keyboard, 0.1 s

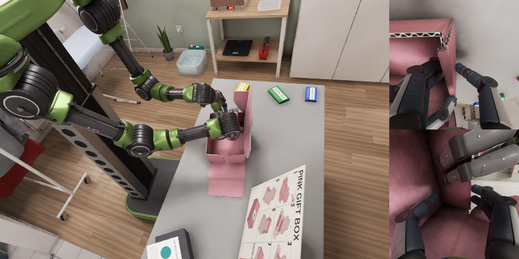R 28 835 689, 15 48 87, 8 -88 47, 61, tips 0 -39 145, 12 39 147, -12 40 147. L -9 849 723, 30 95 -11, 26 3 97, 5, tips 0 9 143, 12 -15 145, -12 -12 146. Base. Camera 1769, -15 78 61, 98 19 0

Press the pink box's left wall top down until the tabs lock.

R> f2 x11 thumb 0 7 -1 index 0 -5 -1 middle 0 -5 -1 L> x5
